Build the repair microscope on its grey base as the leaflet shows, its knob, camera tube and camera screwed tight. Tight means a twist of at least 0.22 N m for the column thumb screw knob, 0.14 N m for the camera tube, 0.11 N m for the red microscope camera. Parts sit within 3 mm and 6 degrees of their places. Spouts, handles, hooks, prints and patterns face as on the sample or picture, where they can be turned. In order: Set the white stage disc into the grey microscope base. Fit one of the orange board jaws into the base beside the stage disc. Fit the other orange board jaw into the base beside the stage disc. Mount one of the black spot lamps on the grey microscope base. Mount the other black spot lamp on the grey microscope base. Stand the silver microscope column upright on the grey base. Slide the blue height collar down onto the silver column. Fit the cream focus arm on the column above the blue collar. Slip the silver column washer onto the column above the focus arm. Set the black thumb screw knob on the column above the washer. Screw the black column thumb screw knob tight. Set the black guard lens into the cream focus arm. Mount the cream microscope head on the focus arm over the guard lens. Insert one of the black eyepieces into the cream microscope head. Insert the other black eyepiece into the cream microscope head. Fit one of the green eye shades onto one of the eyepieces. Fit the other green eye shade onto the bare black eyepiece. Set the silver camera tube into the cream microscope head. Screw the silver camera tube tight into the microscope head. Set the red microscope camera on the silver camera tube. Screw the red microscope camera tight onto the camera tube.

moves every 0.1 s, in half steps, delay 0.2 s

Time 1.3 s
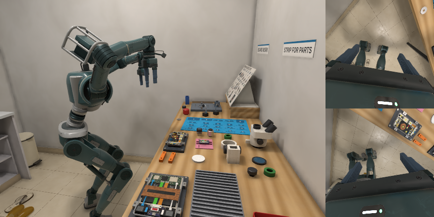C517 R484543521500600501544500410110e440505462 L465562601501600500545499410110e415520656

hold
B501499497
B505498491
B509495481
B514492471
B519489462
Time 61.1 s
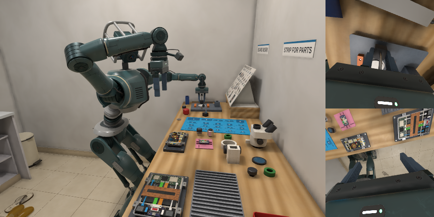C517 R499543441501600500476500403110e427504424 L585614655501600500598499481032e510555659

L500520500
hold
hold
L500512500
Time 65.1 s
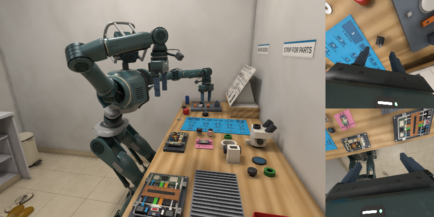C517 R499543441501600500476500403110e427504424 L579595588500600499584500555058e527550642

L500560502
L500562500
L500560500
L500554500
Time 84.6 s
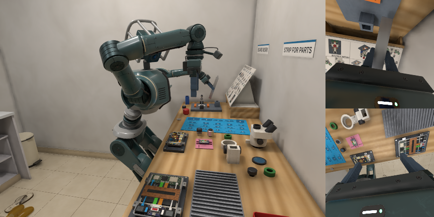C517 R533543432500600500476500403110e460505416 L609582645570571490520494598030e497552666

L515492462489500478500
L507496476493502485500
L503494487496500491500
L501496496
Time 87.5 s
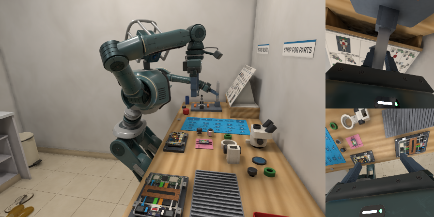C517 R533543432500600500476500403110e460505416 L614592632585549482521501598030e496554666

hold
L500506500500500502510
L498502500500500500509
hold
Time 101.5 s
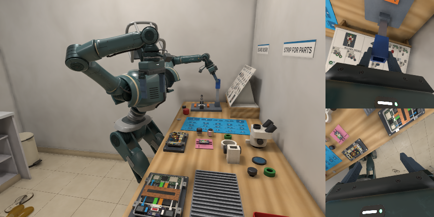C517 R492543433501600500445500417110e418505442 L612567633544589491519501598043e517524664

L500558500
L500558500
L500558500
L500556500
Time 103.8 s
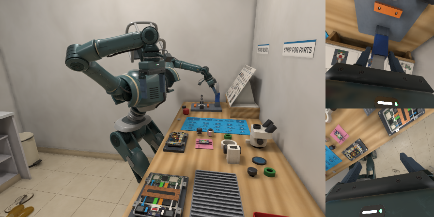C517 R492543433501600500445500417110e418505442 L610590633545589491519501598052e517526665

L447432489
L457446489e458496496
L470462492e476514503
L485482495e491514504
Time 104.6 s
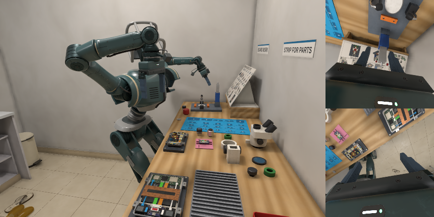C517 R492543433501600500445500417110e418504442 L596570630545589491519501598052e502524664

B501496491
B502489476
B503481458
B504474444
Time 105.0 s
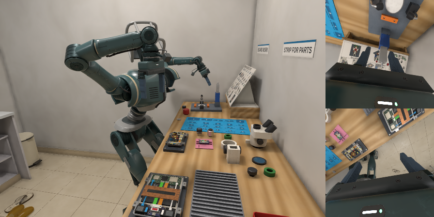C517 R491543432501600500444500417110e417504441 L596571629545589490520501598052e503524664

B504469435
B504468431
B504469433
B504473441
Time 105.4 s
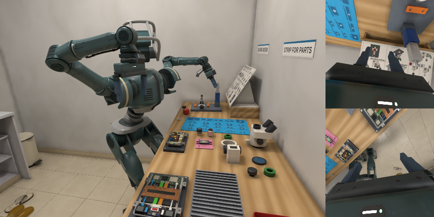C517 R468543421501600500432500427110e397504441 L602571599543589484534501594052e515524648

B503479454
B502487469
hold
hold
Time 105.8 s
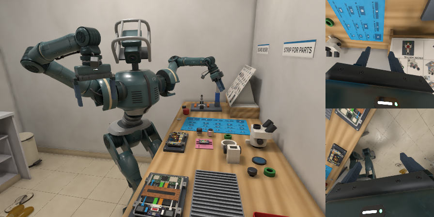C517 R440543412501600500420501440110e373505445 L603570565539589477550500586052e525524628

hold
L494506479502506502540 B500499499
L488510451504514501540
L482518424507522503540
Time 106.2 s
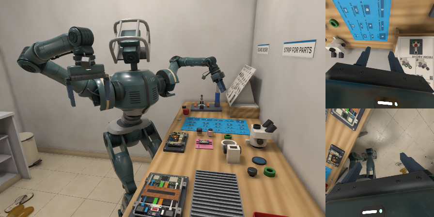C517 R437543412501600500419500441110e371504446 L603571561539589476552501585052e527524626

L477524411509526504538
L475528401509530504500
L474528397509532502500
L474526397507532503500
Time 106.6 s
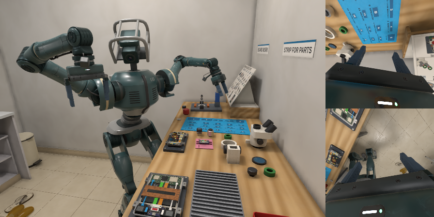C517 R436543412501600500419500442110e370504446 L599574546533591475564498577082e537523621

L475526399507530505500
L475526399505530505500
L475526399505532503500
L476524405504530501500
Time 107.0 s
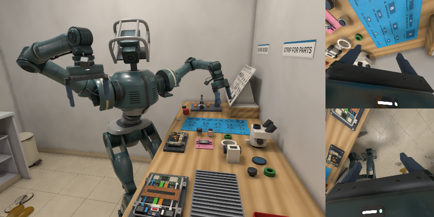C517 R436543412501600500419500442110e370504446 L594580525525593474580495560102e558529611

L477524411503526504500e573644391
L477524409503528504500e552616385
L475524401502532502500
L472526397502532502500
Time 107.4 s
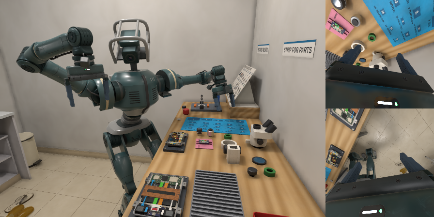C517 R436543412501600500419500442110e370504446 L589585505517595473591496542102e577556592

L472526397503532504500
L472526397501532504500
L472526397500532502500
L472526397500532502500
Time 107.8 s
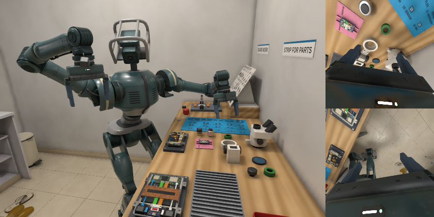C517 R436543412501600500419500442110e370505446 L584590484509596472598497520102e583571566

L475524399498532502500
L475524399496530503500
L475524401496530503500
L479522417498526502500
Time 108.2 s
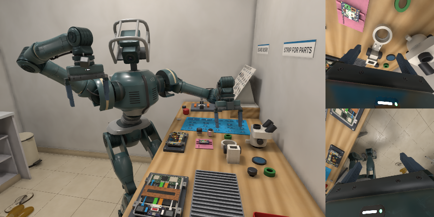C517 R436543412501600500419500442110e370505446 L579595462500596472600499497102e582576545

L486514444498518500500
L493508469498510500500
L496504482
L498502490498502500500
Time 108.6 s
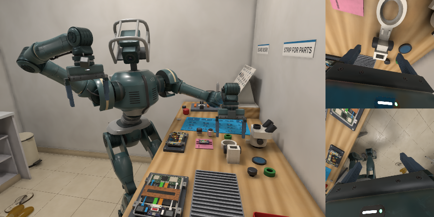C517 R436543412501600500419500442110e370505446 L574600445493596472598500478102e578576530

hold
L500500500
hold
hold
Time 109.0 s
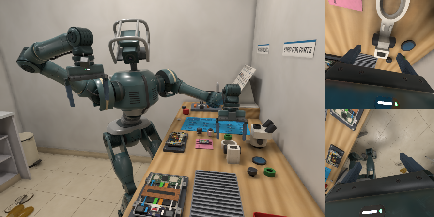C517 R436543412501600500419500442110e370505446 L574600442493595471597500476102e578576528

L502502502
L511512512498494500500
L518526519498490500500
L514542509498492500500
L507554494
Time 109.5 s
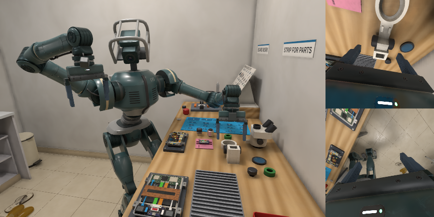C517 R436543412501600500419500442110e370505446 L575602444493595470598500479102e578577529

L500554488500498500500
L497546486
L498534488
L498526492
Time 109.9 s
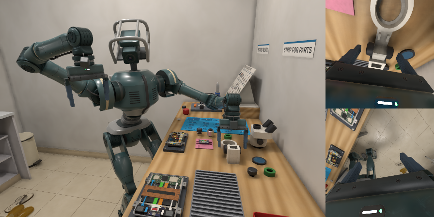C517 R436543412501600500419500442110e370505446 L576612443494595469598500481102e577581532

L499512496
L500504498
hold
L500500500
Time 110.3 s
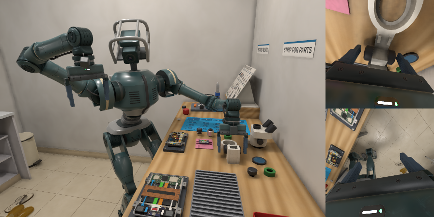C517 R436543412501600500419500442110e370505446 L576617442494595469598500482102e576583531

L500500500500500500460
L500500500500500500460
L500500500500500500460
L500500500500500500460
L500500500500500500460
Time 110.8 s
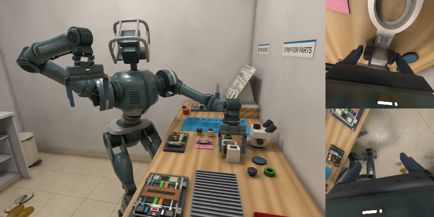C517 R436543412501600500419500442110e370505446 L576617442494595469598500482086e576583531

L500500500500500500460
L500500500500500500490
L500500500500500500490
L500500500500500500490
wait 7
L502500500
hold
hold
L500482500
L500462500
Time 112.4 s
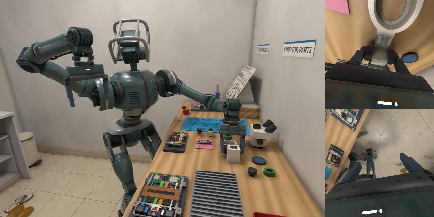C517 R436543412501600500419500442110e370505446 L576617442494595469598500482074e576583531

L500432498
L500414498
L500420498
L498440500
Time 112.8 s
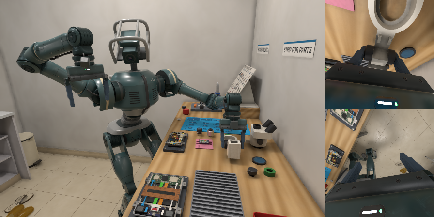C517 R436543412501600500419500442110e370505446 L576608442494595469598500482074e577580530

L500468500
hold
hold
hold
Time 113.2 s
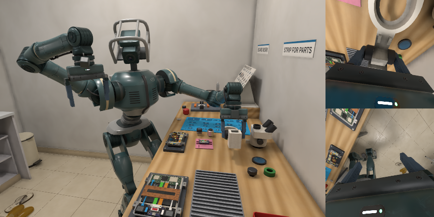C517 R436543412501600500419500442110e370505446 L576598441494595469598500482074e578575528

B499501503
B494502511
B487504524
B479507537
B473509549
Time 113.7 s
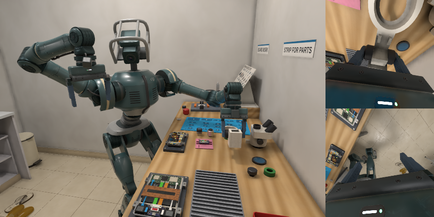C517 R438544413500600500420500440110e371505446 L578598445495595469599500484074e578575530

B467510559
L498496502 B463510568
B460511573
B458511577
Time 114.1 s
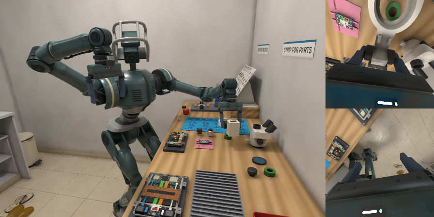C517 R452543423500600500430500429110e379505446 L585598476499595469600500499074e573575557

B457512578
B457511578
B459511574
B463510569
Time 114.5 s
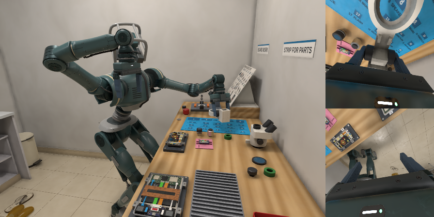C517 R469543442500600500448500415110e393504448 L587598524506595469598500521074e557575599

B467510561
B472508552
B478507541
B485505528
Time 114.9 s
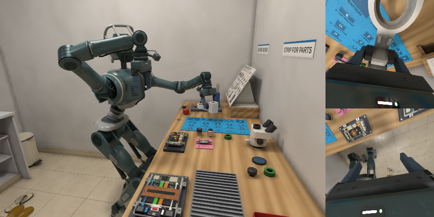C517 R480543461500600500465500406110e405504452 L579598565512595471592500540074e535575634

B492503515
hold
hold
hold
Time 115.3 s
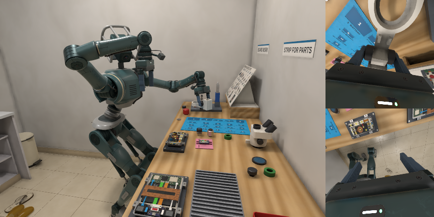C517 R483543469500600500472500404110e410504455 L575598579514595472589500546074e523575648

hold
hold
L500472500500494500500
L500444502502486502500
L500410502502478502500
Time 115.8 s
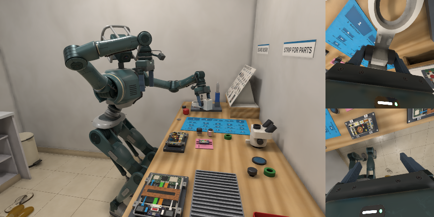C517 R483543469500600500472500404110e410505455 L575598579514595472589500546074e523575648

L500394502502474502500e518430490
L503384505502472500500e516408499
L507386513502470500500e509396506
Re500498500 L519394531500468500500e500400512
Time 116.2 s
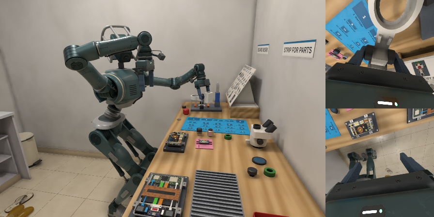C517 R483543469500600500472500404110e410505455 L575582579517595475581501558074e526566645

L531408553500470502500e493414516
L547434576500470500500e489434525
L553460589500470500500
L557478598500470498500
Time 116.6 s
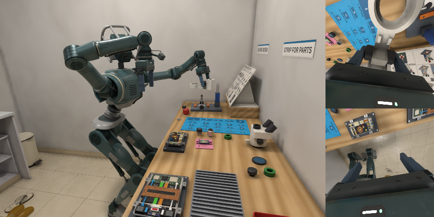C517 R483543469500600500472500404110e410504455 L579561585521596480566501575074e527546647

L557490598500470498500
L559494598500470498500
L559496598500470498500
L557496598500470498500
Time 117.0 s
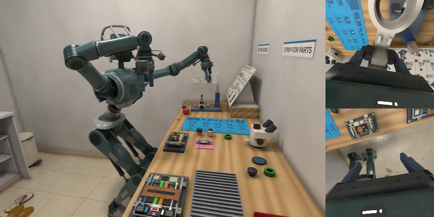C517 R483543469500600500472500404110e410504455 L590556605525596485548501588074e524540653

L554496593500472498500
L541496571501480496500
L528496545501486496500
L515496523
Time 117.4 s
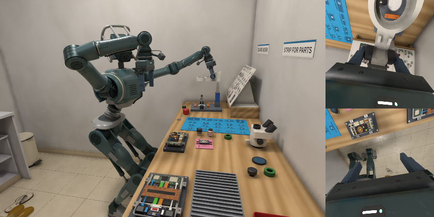C517 R483543469501600500472500404110e410504455 L602556626528595490528502596074e524537653

L508496511500496500500
L503496504
L500494502
hold
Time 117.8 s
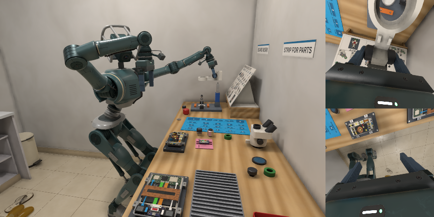C517 R483543469501600500472500404110e410504455 L607556633530595492522501598074e524536652

hold
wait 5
L498496498
hold
hold
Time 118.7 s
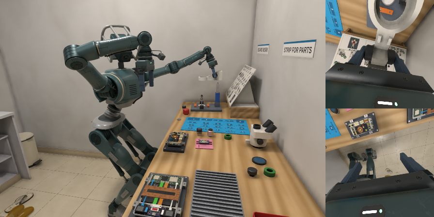C517 R483543469500600500472500404110e410504455 L607556633530595492522501598074e524536652

hold
L492506502500498500500
L484516503500496500500
L487520505
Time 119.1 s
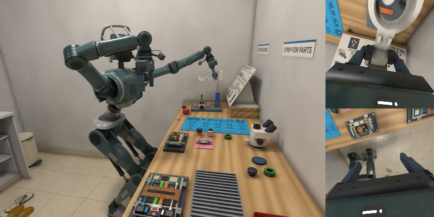C517 R483543469500600500472500404110e410504455 L607556633530595492521501598074e524536652

L492520502
L496516499
L498512500
L500506500500498500500
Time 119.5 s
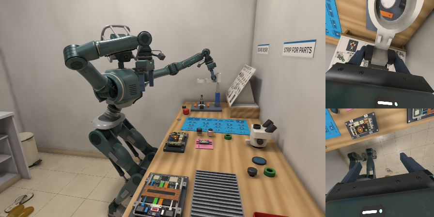C517 R483543469500600500472500404110e410504455 L605561633530595493520501598074e523540657

L500502500
hold
L498498500
hold
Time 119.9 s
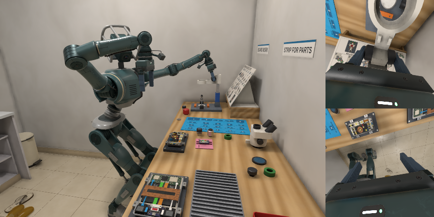C517 R483543469500600500472500404110e410504455 L605562633530595493519501598074e523541658

hold
hold
L498500500
L498504502
L498506502
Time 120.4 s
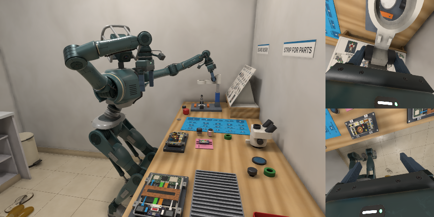C517 R483543469500600500472500404110e410504455 L605563634530595493519501598074e522541658

L498506500
L498506498
L500506500
hold
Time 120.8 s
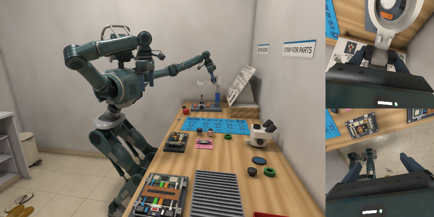C517 R483543469500600500472500404110e410504455 L605565634531595493519501598074e522542659

hold
hold
L498516500
L498536498
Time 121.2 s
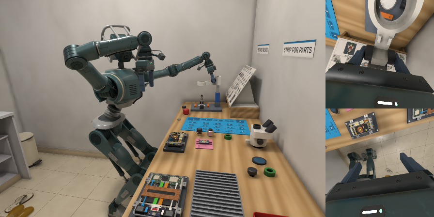C517 R483543469500600500472500404110e410504455 L605566634530595493519501598074e522543659

L498550500
L500550500
L498544500
L498534498
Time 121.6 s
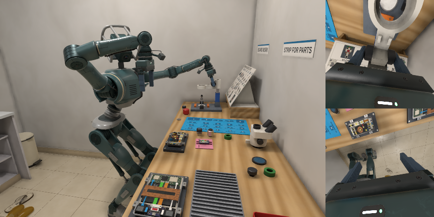C517 R483543469500600500472500404110e410504455 L605574634531595493519501598074e521547661

L498522498
L500514500
hold
L500502500500502500510
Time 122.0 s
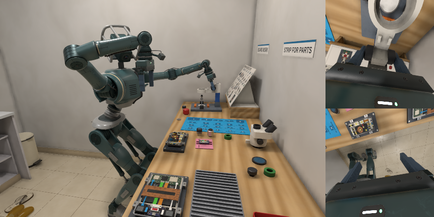C517 R483543469500600500472500404110e410504455 L605581634531595493519501598074e521551663

L500500500
L498498500
hold
hold
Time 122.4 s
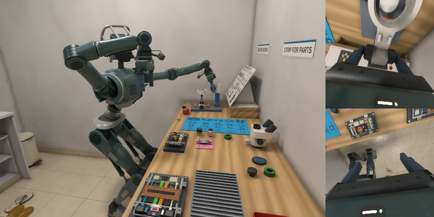C517 R483543469501600500472500404110e410504455 L605582634531595493520501598084e521551663

hold
hold
hold
L502502500
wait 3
L492480502500498500500
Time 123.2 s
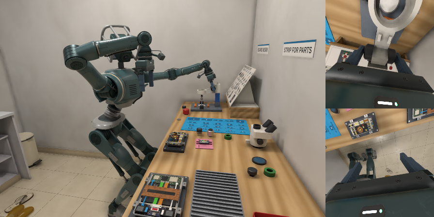C517 R483543469501600500472500404110e410504455 L605582634530595493520501598084e521551663

L484458501500498500474
L468442494500502500500
L451444482501504504500
L432462457503508505500
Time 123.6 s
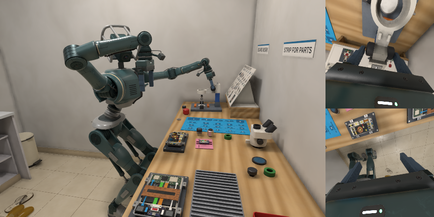C517 R483543469501600500472500404110e410504455 L603576634531595493519501598076e520549664

L417482436506510507500
L416500432506510507500
L416502432504510509500
L414502430504512509500
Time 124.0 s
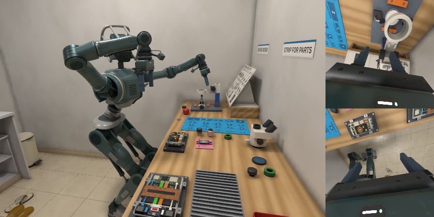C517 R483543469501600500472500404110e410504455 L588570624527596494525499597058e518548667

L413502428504512509500e501492496
L414502430504512509500e503480493
L416500432504512507500e504468489
L415500428504512507500e507462482
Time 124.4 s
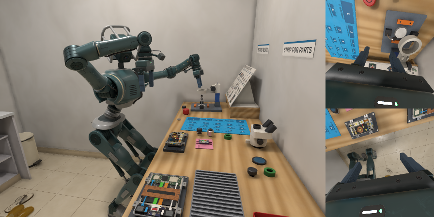C517 R483544469500600500472500404110e410505455 L571570609522598495532497595058e518548667

L413504428504510509500e511468473
L414504430504510509500e514476469
L416506432502512510500e513472465
L416514432502512510500e514476460
